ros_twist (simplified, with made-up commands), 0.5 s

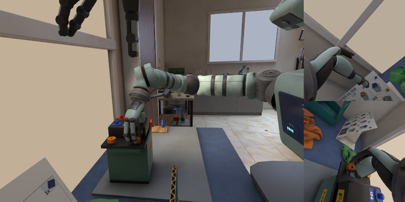R 559 -1 185, 0 0 -100, 33 94 0, 17, tips 12 23 104, 20 51 105, 5 53 106. L 538 240 445, 34 0 -94, -94 0 -34, 81, tips 13 10 103, 18 -89 104, 3 -90 105. Base. Camera 426 501 413, 15 -96 -22, -99 -15 -4

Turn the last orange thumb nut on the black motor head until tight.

right_twist: {linear: {x: -0.005, y: -0.004, z: 0.000}, angular: {x: -0.01, y: 0.00, z: -0.51}}
right_gripper: {position: 0.001}
right_thumb: {thumb_x: 0.003, thumb_y: 0.014, thumb_z: -0.006}
right_index: {index_x: 0.000, index_y: -0.011, index_z: -0.004}
right_middle: {middle_x: 0.000, middle_y: -0.010, middle_z: -0.005}
left_twist: {linear: {x: 0.000, y: 0.001, z: 0.000}, angular: {x: 0.00, y: 0.00, z: 0.00}}
left_gripper: {position: 0.081}
left_thumb: {thumb_x: 0.000, thumb_y: 0.000, thumb_z: 0.000}
left_index: {index_x: 0.000, index_y: 0.000, index_z: 0.000}
left_middle: {middle_x: 0.000, middle_y: 0.000, middle_z: 0.000}
cmd_vel: {linear: {x: 0.000, y: 0.000}, angular: {z: 0.000}}
